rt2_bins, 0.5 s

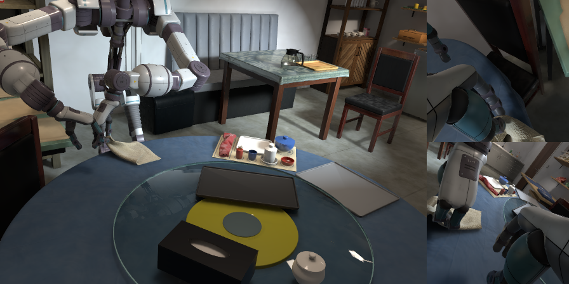R 742 -350 140, 3 14 -99, 20 97 14, 36, tips 21 30 153, 30 86 154, 6 86 154. L 598 -238 89, -13 25 -96, -46 84 28, 1, tips 22 -49 152, 30 -70 154, 5 -70 153. Base. Camera 2048 -608 794, -76 48 -43, 49 86 9

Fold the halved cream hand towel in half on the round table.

0 128 128 128 128 128 128 178 128 128 128 128 128 128 128 128 128 131 113 115 136 131 132 255 128 128 128 128 128 128 128 128 128 128 128 128
